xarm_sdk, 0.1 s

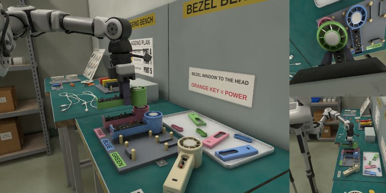R 594 -44 114, 3 -1 -100, -42 -91 0, 33. Base. Camera 182 -522 290, 70 66 -26, 68 -73 -4
arm.set_servo_cartesian([593.9, -44.3, 114.1, 180.0, -1.9, -25.1])
arm.set_gripper_position(257)
base.move(0.0, 0.0, 0.0)

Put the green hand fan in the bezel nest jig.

arm.set_servo_cartesian([582.2, -88.8, 114.8, 180.1, -1.6, -23.9])
arm.set_gripper_position(164)
